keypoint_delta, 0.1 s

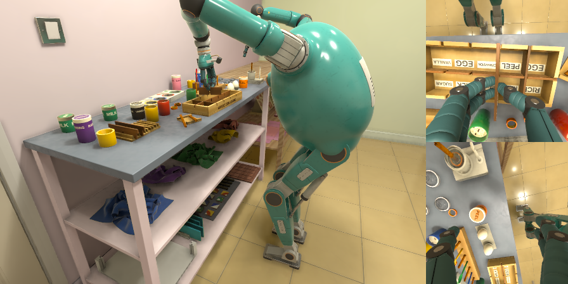R 254 124 1532, 1 100 0, 79 0 -61, 126, tips 0 -75 146, 12 74 147, -12 74 147. L -25 230 1136, 11 99 -1, -52 5 -85, 0, tips 0 8 145, 12 -9 146, -12 -8 146. Base. Camera 1167, -1 41 91, 100 3 0

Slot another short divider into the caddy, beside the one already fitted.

R500500500t500500500i500500500m500500500 L501509498505500497506500496t500481489i500515494m500515493 B500500500
